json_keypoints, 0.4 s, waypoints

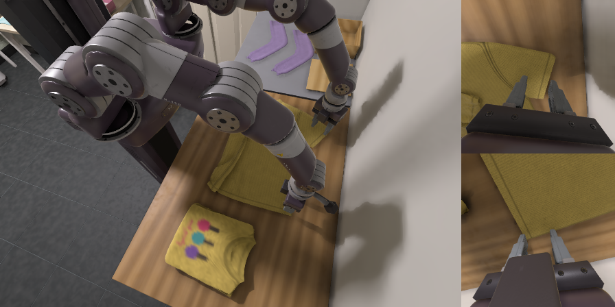R 527 -155 43, -1 1 -100, 14 99 1, 48. L 574 158 51, 1 0 -100, 89 -47 0, 44. Base. Camera 451 -388 728, -22 44 -87, 94 33 -7
{"right": {"points": [528.6, -156.2, 162.6, 522.6, -189.0, 42.3, 532.0, -121.5, 42.8]}, "left": {"points": [573.7, 157.9, 171.4, 602.7, 143.4, 51.5, 546.2, 173.1, 51.3]}, "base": [0.0, 0.0, 0.000]}

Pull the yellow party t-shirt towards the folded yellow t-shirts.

{"right": {"points": [532.9, -153.8, 135.0, 528.1, -186.8, 14.8, 536.3, -119.1, 15.2]}, "left": {"points": [573.2, 166.7, 139.8, 602.9, 150.8, 20.3, 546.6, 181.0, 19.4]}, "base": [0.1, 0.1, 0.000]}
